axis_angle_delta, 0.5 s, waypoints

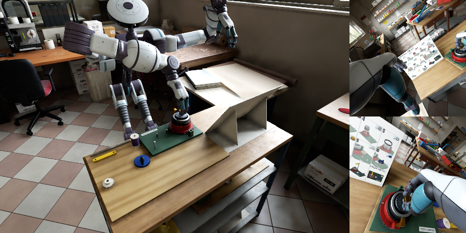R 662 72 151, 1 2 -100, 99 -16 1, 18, tips 22 37 153, 34 74 155, 9 76 155. L 477 484 423, 0 0 -100, -100 0 0, 119, tips 21 14 152, 30 -130 154, 6 -130 154. Base. Camera 1467 -424 746, -72 41 -56, 49 87 0

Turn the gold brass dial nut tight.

right position: -0.1 -0.1 0.1; rotation: 0.00 0.02 -1.00 60.5; gripper: 0.3; thumb: 0.0 0.6 -0.1; index: -0.1 -0.5 -0.2; middle: 0.0 -0.5 -0.2
left position: 0.0 -0.1 0.0; rotation: -0.59 -0.78 -0.17 0.1
base: 0.0 0.0 0.0
